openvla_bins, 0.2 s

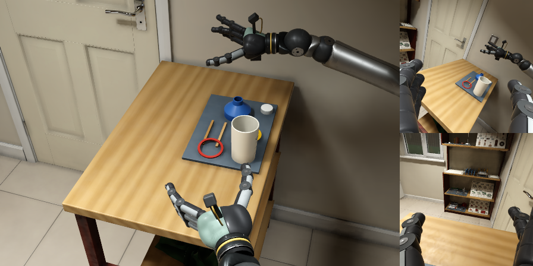R 42 -252 1358, -98 0 18, 11 -76 63, 126, tips 0 -73 145, 23 99 132, 0 71 147, -23 99 132. L 19 96 889, -22 -59 78, 93 -36 0, 126, tips 0 73 145, 23 -71 147, 0 -71 147, -23 -71 147. Base. Camera 1019, -1 -75 -66

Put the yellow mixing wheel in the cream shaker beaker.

130 133 124 141 133 99 220 128 133 128 128 128 128 128 122 128 128 128 128 128 130 146 126 130 133 220 128 123 128 128 134 128 128 134 128 128 134 128 128 128 128
